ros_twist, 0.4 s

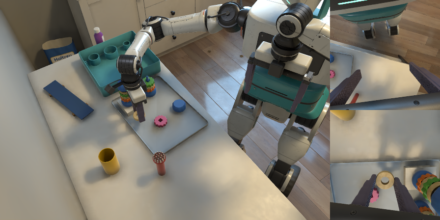R 431 -417 64, 0 0 -100, -50 -87 0, 47. L 305 16 294, 0 0 -100, 0 100 0, 128. Base. Camera 915 126 946, -49 -41 -77, -57 82 -7

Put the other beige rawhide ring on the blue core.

right_twist: {linear: {x: -0.161, y: -0.007, z: 0.132}, angular: {x: 0.00, y: 0.00, z: 0.00}}
right_gripper: {position: 0.037}
left_twist: {linear: {x: 0.000, y: 0.000, z: 0.000}, angular: {x: 0.00, y: 0.00, z: 0.00}}
left_gripper: {position: 0.128}
cmd_vel: {linear: {x: 0.000, y: 0.000}, angular: {z: 0.000}}
